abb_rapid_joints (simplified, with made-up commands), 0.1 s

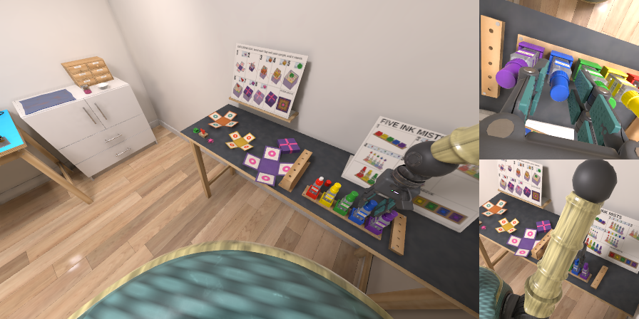R joints 161 20 -14 137 -36 -24 40, 483 -376 115, 1 0 -100, 45 89 1, 39. Torso joints 595. Camera 128 16 623, 67 14 -73, 21 -98 0
MoveAbsJ [161.5,20.0,-13.6,136.5,-35.9,-23.7,40.3], v10, fine, tool0;
g_MoveTo 38.7;
Set_torso [594.7];

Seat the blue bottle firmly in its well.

MoveAbsJ [157.8,19.3,-13.9,136.8,-36.9,-19.7,41.3], v200, fine, tool0;
